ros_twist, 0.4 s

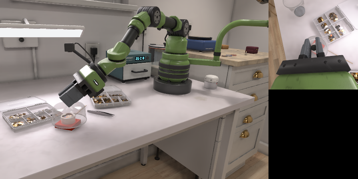R 459 -300 85, 43 -67 -60, -84 -54 0, 17. Camera 961 -44 286, -94 -13 -30, -15 99 5

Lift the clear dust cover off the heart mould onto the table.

twist: {linear: {x: 0.000, y: 0.000, z: 0.065}, angular: {x: 0.00, y: 0.00, z: 0.00}}
gripper: {position: 0.014}
